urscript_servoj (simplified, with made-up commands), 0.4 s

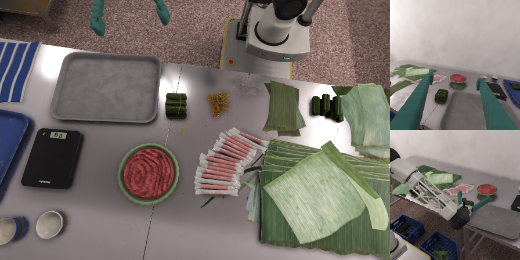R joints 79 23 106 72 87 54, 569 -606 263, 90 32 -28, 32 -95 -6, 190. Torso joints 165. Camera 1057 -339 789, -31 -2 -95, -15 99 2
servoj([1.3855, 0.4070, 1.8487, 1.2516, 1.5098, 0.9402])
rq_move(0)
set_torso([0.165])

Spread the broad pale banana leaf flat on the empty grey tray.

servoj([1.3700, 0.3762, 1.8888, 1.2703, 1.4624, 0.9531])
